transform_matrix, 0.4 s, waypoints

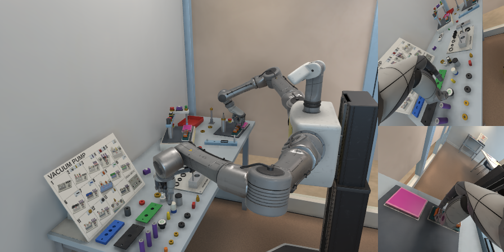R 454 -654 832, 7 -12 -99, -97 21 -10, 7, tips 16 34 134, 18 65 135, 7 49 67, -11 47 60. L 545 376 932, 0 0 -100, -59 81 0, 18, tips 15 -27 134, 17 -75 135, 7 -47 80, -11 -44 71. Base. Camera 145 1240 1583, 31 -88 -36, -95 -31 -5
right matrix: -0.218 -0.973 0.073 0.454 -0.971 0.208 -0.118 -0.654 0.100 -0.096 -0.990 0.832; gripper: 0.007; thumb: 0.016 0.034 0.134; index: 0.018 0.065 0.135; middle: 0.007 0.049 0.067; ring: -0.011 0.047 0.060
left matrix: -0.809 -0.588 0.005 0.545 -0.588 0.809 0.003 0.376 -0.006 0.000 -1.000 0.932; gripper: 0.018; thumb: 0.015 -0.027 0.134; index: 0.017 -0.075 0.135; middle: 0.007 -0.047 0.080; ring: -0.011 -0.044 0.071
base: 0.000 0.000 0.000

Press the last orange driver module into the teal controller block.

right matrix: -0.216 -0.974 0.072 0.451 -0.971 0.207 -0.118 -0.651 0.100 -0.096 -0.990 0.830; gripper: 0.000; thumb: 0.021 0.069 0.118; index: 0.024 0.030 0.117; middle: 0.007 0.048 0.068; ring: -0.011 0.046 0.060
left matrix: -0.809 -0.588 0.004 0.545 -0.588 0.809 0.002 0.377 -0.005 -0.001 -1.000 0.932; index: 0.017 -0.075 0.136
